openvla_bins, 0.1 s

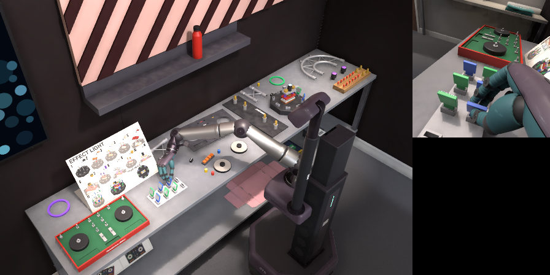R -196 214 2055, 15 97 18, -72 23 -66, 3, tips 15 35 124, 24 53 126, 6 54 125, -10 40 66, -21 39 59. Base. Camera 1588, -1 -75 -67

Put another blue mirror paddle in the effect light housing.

128 122 123 129 128 128 0 128 129 127 128 128 128 128 127 128 128 128 128 128 128 128 128 128 128
